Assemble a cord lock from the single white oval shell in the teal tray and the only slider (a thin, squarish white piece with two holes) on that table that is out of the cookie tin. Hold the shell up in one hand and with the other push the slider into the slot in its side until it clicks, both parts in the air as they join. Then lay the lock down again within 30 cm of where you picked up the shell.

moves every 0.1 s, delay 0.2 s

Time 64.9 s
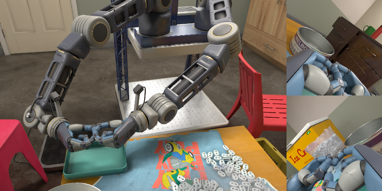C532 R467603366600500505505500400009t514523591i517552592m505538553r491536546e454554441 L464600366400504501501490599000t516466590i516459591m506462553r492463547e566563439

Rt501508496i500493497m500500499 Lt500491494i502508494
Lt500491495i502508495
hold
L501498501501500500500t500492495i502507495
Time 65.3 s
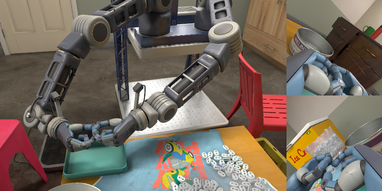C532 R467603366600500505505500400010t516523591i515553592m505538553r491536546e454554441 L464599366400504501501490599000t516466590i516459591m506462553r492463547e567563439

L503499501506499501500t500497497i501502497m500500502r500501502
L506499501512498502500t499507500i499490500m500501503r500502505
L508500502516497502500t499514501i498483501m500501508r500501506
L508500503517497502500i498484501r500502506
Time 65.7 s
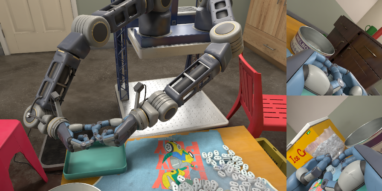C532 R467603366600500505505500400010t516523591i515553592m505538552r491536546e454554441 L464599366400502500500484599000t515466590i516458591m506462554r492464548e567562439

L508501502518497503500t499510501m500500506r500501504
L506501502518497503500t499504499
L505501502518497503500t500501499i499500500
L505500502518497503500
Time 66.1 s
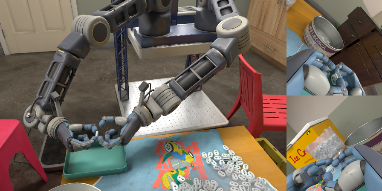C532 R467603366600500505505500400010t516523591i515553592m505538552r491536546e454554441 L468600366400498495496455589016t514480591i514441591m506463562r492466555e572557437

Rt500509496i502492496 L504501503519497503500
L503500502518497503500
L502501503518498503500
Ri501491495 L502501503518498503500
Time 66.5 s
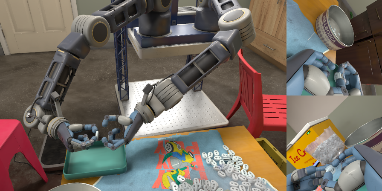C532 R467603366600500505505500400009t516523591i515553592m505538552r491536546e454554441 L470600367401495489495432573015t514480590i514441592m506463562r492466555e573551436

L502500502518497503500
L501500502518497502500
L500500502518497502500
L499500502518497503500e498502500
